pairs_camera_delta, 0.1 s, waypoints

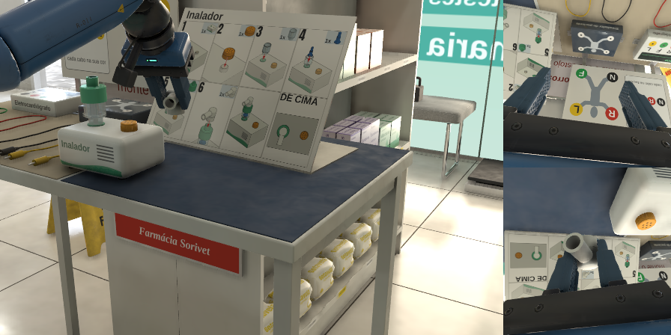R -128 -114 970, 13 60 79, -97 -6 21, 28. L -399 -336 1161, 35 63 69, -79 -19 58, 94. Camera 349, 0 -95 -32

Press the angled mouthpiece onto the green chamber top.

R: position x=-54 y=-58 z=+22 rotation rx=+0.1 ry=+9.6 rz=+3.8 grip=-10 | L: position x=+1 y=+0 z=-1
